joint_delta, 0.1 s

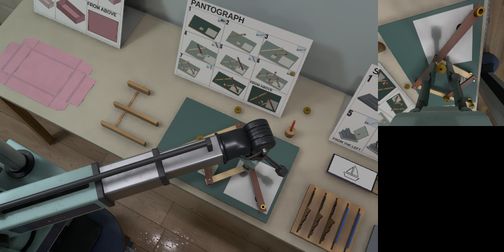R joints -45 93 131 131 0 -92 -125, 558 514 101, 1 0 -100, -16 -99 0, 23. Torso joints 605. Base. Camera 617 131 1239, -23 33 -92, 87 48 -5

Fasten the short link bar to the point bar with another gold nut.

R498503460460500495257477 B500500500
